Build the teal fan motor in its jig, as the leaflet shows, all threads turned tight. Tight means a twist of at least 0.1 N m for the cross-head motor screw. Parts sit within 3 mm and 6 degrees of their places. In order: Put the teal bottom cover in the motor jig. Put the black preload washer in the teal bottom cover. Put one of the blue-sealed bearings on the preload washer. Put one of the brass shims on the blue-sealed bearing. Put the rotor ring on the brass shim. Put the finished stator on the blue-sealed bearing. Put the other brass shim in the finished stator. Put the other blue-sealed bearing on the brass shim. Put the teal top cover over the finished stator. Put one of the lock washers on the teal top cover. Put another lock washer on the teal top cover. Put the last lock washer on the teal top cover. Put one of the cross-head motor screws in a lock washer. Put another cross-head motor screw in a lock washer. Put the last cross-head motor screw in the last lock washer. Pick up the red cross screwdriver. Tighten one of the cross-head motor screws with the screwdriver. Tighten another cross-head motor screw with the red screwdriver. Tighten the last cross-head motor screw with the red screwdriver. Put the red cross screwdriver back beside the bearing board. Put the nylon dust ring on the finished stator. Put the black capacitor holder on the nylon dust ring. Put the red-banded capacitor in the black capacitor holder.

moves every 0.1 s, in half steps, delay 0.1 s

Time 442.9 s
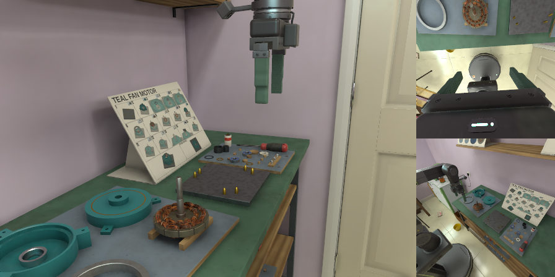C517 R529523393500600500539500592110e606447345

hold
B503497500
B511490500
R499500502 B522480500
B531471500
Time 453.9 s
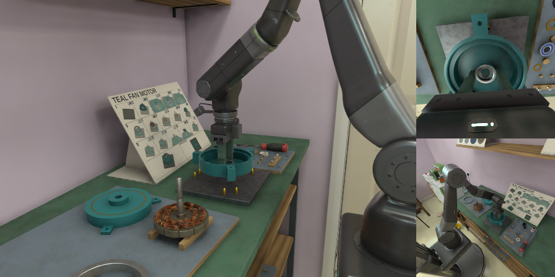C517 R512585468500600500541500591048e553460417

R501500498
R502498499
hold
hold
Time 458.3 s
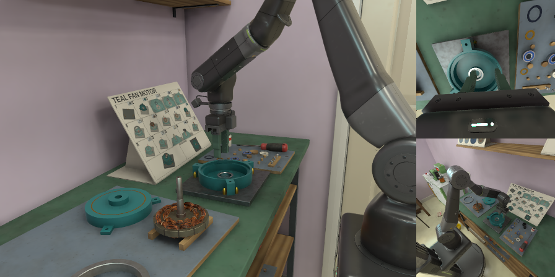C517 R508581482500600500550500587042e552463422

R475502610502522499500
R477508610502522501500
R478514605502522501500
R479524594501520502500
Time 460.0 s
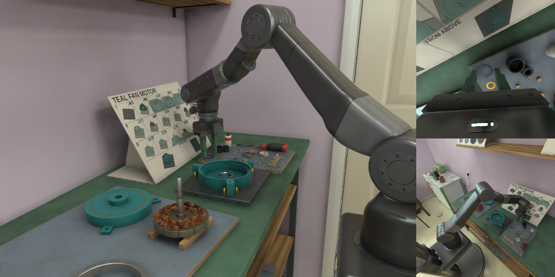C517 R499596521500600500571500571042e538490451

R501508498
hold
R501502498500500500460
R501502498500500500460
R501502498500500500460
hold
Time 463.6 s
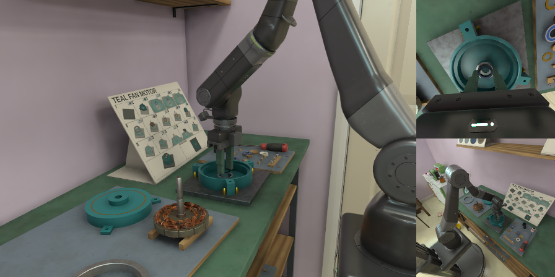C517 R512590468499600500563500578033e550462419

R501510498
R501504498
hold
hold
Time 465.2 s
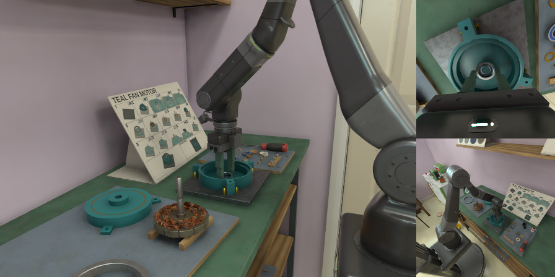C517 R512591468500600500563500578043e549463420

R508440527500502500500
R513448550500506500500
R520468578500510500500
R526490597500512500500
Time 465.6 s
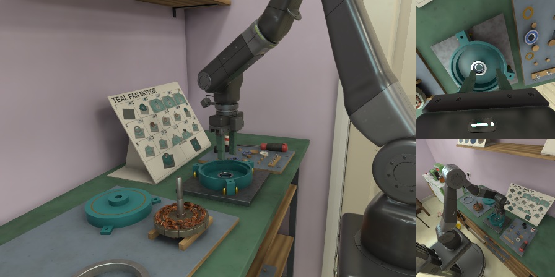C517 R514580476500600500565500576046e555460419

R528506606500514500500
R528514604502514499500
R524524593502512499500
R521532575502510499500
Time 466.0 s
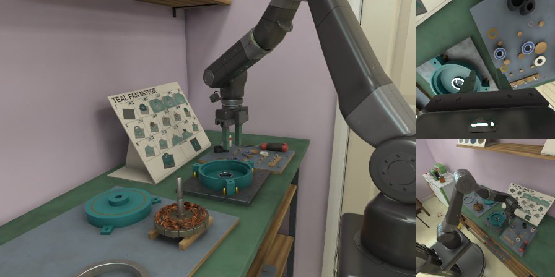C517 R519581496500600500572500570046e554465432

R515538550500506500500
R508536525
R502526508
R501512502
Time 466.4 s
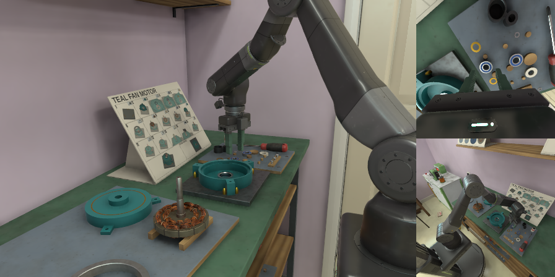C517 R522589508500600499575501566046e552473442

R501504498
R501502498
hold
hold
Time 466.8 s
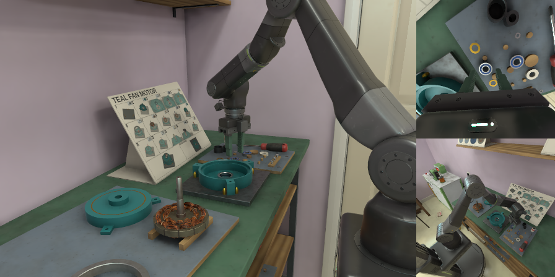C517 R522591508500600500575500566046e552474443

hold
R499510498502502499500
R499522498
R501524498
R501516498
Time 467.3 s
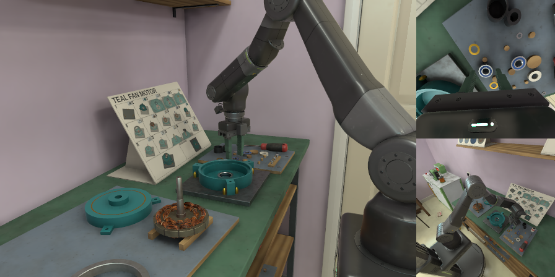C517 R521594509500600500575500566046e551475444

R501508498
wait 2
R501498498500500500460
R501498498500500500460
R501498498500500500460
hold
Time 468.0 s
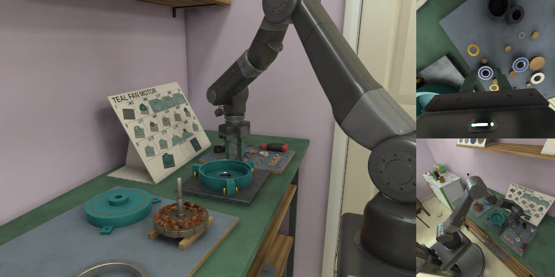C517 R522596509500600500575500566046e550476445

hold
R499498498501500502466
hold
R501498498
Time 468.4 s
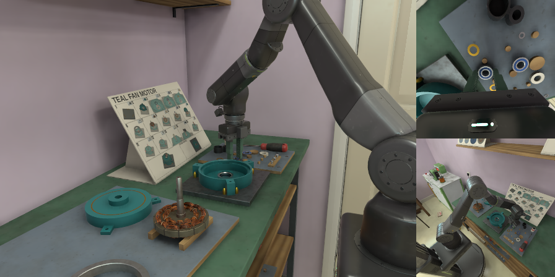C517 R521596509500600500575500566034e550476445

hold
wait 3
R501492498
R501482498
R500462494
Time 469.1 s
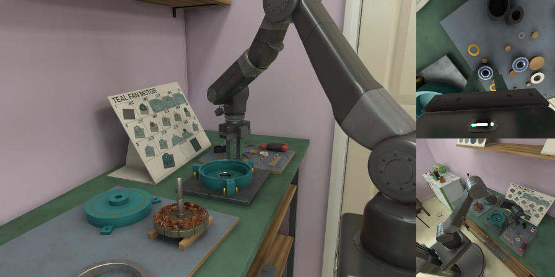C517 R522595509500600500575500566034e550476444

R497446484
R490438459500496500500
R484440434499492498500
R479450412500490500500
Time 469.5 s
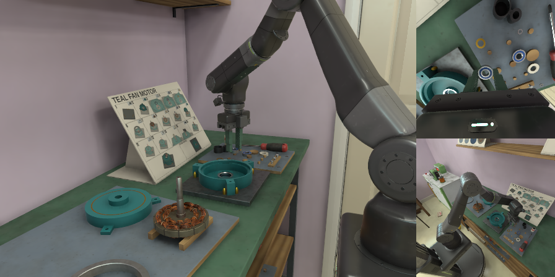C517 R520584503500600500574500567034e553470438

R477464398500490500500
R475476392500490500500
R475486397500490500500
R479500412500490500500
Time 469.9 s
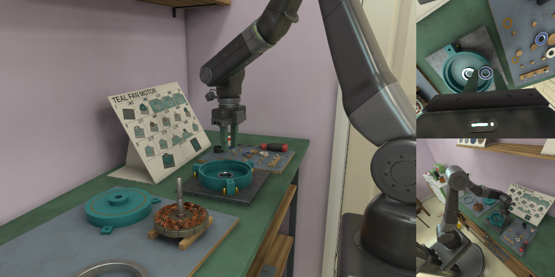C517 R515577482500600501569499573034e556461423

R485510431498492501500
R490524455
R494534475
R496538489
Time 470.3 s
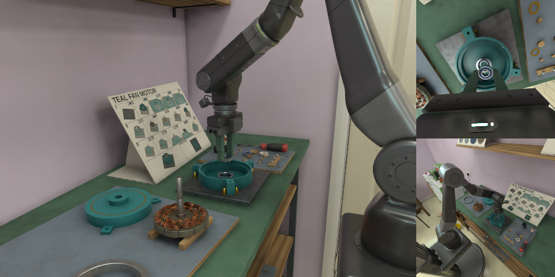C517 R512580469500600501566500576034e555459416

R501534496
R501522498
R502512499
hold
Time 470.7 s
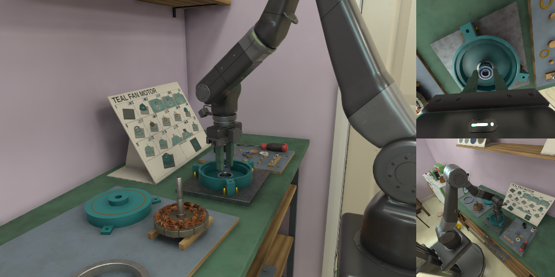C517 R511587468500600500566500576034e551461418

hold
hold
R501508498
R504516499
R502516499
